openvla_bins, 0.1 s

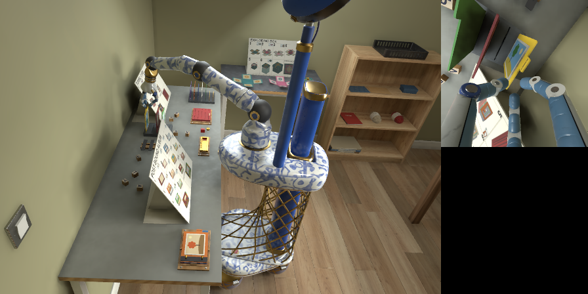R -425 -248 1812, -25 78 57, -97 -21 -15, 22, tips 0 -19 147, 16 9 147, -16 9 147. Base. Camera 1060, 7 -81 -59

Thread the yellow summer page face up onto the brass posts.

128 128 128 128 128 128 40 128 128 128 128 128 128 128 128 128 128 128 128
